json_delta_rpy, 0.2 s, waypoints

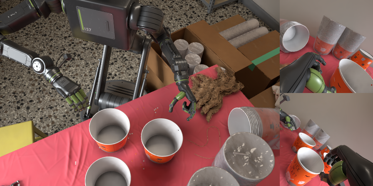R 409 48 209, 24 48 -85, 30 79 53, 30, tips 15 24 124, 21 69 125, 4 69 125, -12 70 121, -28 71 110. L 284 440 125, 85 -21 -48, -24 -97 0, 46, tips 15 -4 123, 15 -88 122, 6 -43 74, -10 -40 66, -22 -39 60. Camera 902 441 1154, -54 -16 -83, -30 95 1

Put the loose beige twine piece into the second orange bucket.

{"right": {"position": {"x": -0.1, "y": 0.5, "z": 0.1}, "thumb": {"thumb_x": 0.1, "thumb_y": -0.2, "thumb_z": -0.1}, "index": {"index_x": 0.0, "index_y": 0.2, "index_z": 0.5}, "middle": {"middle_x": 0.0, "middle_y": -0.5, "middle_z": 0.0}, "ring": {"ring_x": 0.0, "ring_y": 0.1, "ring_z": 0.0}, "little": {"little_x": 0.0, "little_y": 0.2, "little_z": 0.0}}, "left": {"position": {"x": -1.3, "y": 28.7, "z": -12.8}, "rotation": {"roll": 3.7, "pitch": 8.2, "yaw": -0.2}, "grip": 0.33, "thumb": {"thumb_x": 1.0, "thumb_y": -12.0, "thumb_z": -16.0}, "index": {"index_x": 1.0, "index_y": 11.0, "index_z": -15.0}, "middle": {"middle_x": -0.3, "middle_y": 0.0, "middle_z": 0.6}, "little": {"little_x": 0.2, "little_y": -0.1, "little_z": 0.0}}}
